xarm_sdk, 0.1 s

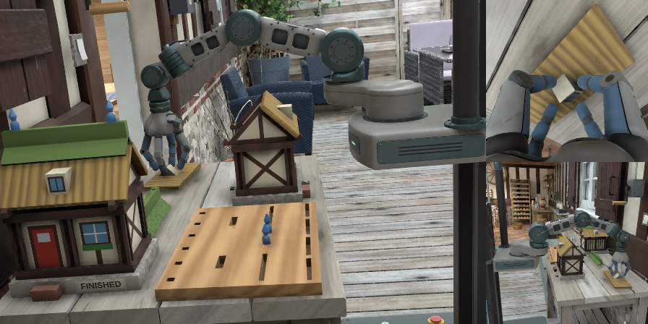R 686 -182 48, 0 0 -100, 99 -13 0, 54, tips 0 -37 158, 37 0 158, 0 36 158, -37 0 158. Base. Camera 337 1417 460, 8 -96 -25, -99 -5 -10
arm.set_servo_cartesian([686.0, -182.1, 48.5, -180.0, -0.2, 82.5])
arm.set_gripper_position(287)
arm.move_thumb(0.0, -36.6, 157.5)
arm.move_index(36.7, 0.0, 157.9)
arm.move_middle(0.0, 36.5, 157.6)
arm.move_ring(-36.5, 0.0, 157.7)
base.move(0.0, 0.0, 0.0)

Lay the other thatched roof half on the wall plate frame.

arm.set_servo_cartesian([686.1, -182.2, 41.3, -180.1, -0.1, 82.5])
arm.set_gripper_position(286)
arm.move_thumb(0.0, -36.7, 157.5)
arm.move_index(36.8, 0.0, 157.8)
arm.move_middle(0.0, 36.6, 158.1)
arm.move_ring(-36.6, 0.0, 157.6)
